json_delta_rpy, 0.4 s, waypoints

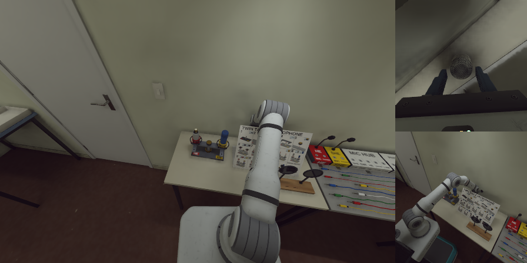R 682 -244 43, 6 -5 -100, -69 -72 0, 57. Base. Camera 4 150 849, 69 0 -72, 1 -100 0

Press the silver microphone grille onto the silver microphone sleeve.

{"arm": {"position": {"x": 7.4, "y": -7.6, "z": -16.0}, "rotation": {"roll": -0.1, "pitch": 0.4, "yaw": 7.3}}}
